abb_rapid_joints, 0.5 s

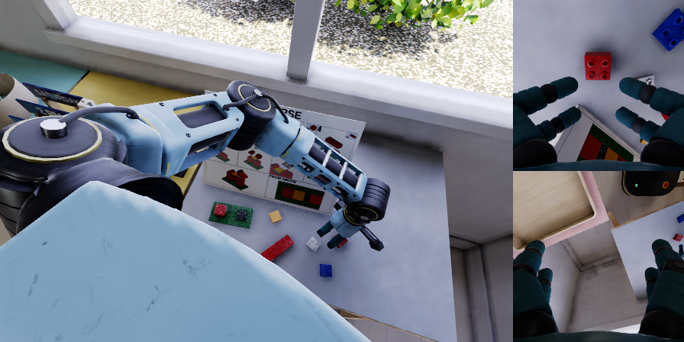R joints 55 129 -40 127 -61 93 99, 259 -441 449, 0 0 -100, 0 100 0, 112, tips 19 -66 131, 19 66 131, -19 66 131, -19 -66 131. L joints 64 9 -107 77 -112 65 -120, 401 -7 44, -1 0 -100, -96 28 1, 37, tips 19 27 111, 19 -27 111, -19 -27 111, -19 27 111. Torso joints 823. Base. Head 40 60. Camera 104 40 726, 38 32 -87, 64 -77 0
T_ROB_R: MoveAbsJ [55.0,128.5,-39.7,127.2,-60.5,93.3,99.0], vmax, fine, tool0;
T_ROB_R: g_MoveTo 111.7;
T_ROB_R: Set_thumb [18.6,-65.9,131.1];
T_ROB_R: Set_index [18.6,65.8,131.2];
T_ROB_R: Set_middle [-18.6,65.8,131.2];
T_ROB_R: Set_ring [-18.6,-65.8,131.2];
T_ROB_L: MoveAbsJ [63.6,9.2,-106.7,76.6,-112.3,65.3,-120.1], vmax, fine, tool0;
T_ROB_L: g_MoveTo 37.1;
T_ROB_L: Set_thumb [18.6,26.7,110.9];
T_ROB_L: Set_index [18.6,-26.7,111.0];
T_ROB_L: Set_middle [-18.6,-26.5,110.8];
T_ROB_L: Set_ring [-18.6,26.6,111.1];
Set_torso [823.1];
Set_base [0.0,0.0,0.0];
Set_head [40.0,60.1];

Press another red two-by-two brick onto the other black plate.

T_ROB_R: MoveAbsJ [54.9,128.5,-39.8,127.1,-60.5,93.3,98.9], vmax, fine, tool0;
T_ROB_R: Set_thumb [18.6,-65.8,131.2];
T_ROB_R: Set_index [18.6,65.7,131.2];
T_ROB_R: Set_middle [-18.6,65.7,131.2];
T_ROB_R: Set_ring [-18.6,-65.7,131.2];
T_ROB_L: MoveAbsJ [62.5,8.1,-107.4,74.6,-113.3,64.2,-120.1], vmax, fine, tool0;
T_ROB_L: g_MoveTo 36.9;
T_ROB_L: Set_thumb [18.6,26.4,111.0];
T_ROB_L: Set_index [18.6,-26.9,111.0];
T_ROB_L: Set_middle [-18.6,-27.0,110.9];
T_ROB_L: Set_ring [-18.6,26.4,110.6];
Set_base [-0.1,0.0,0.0];
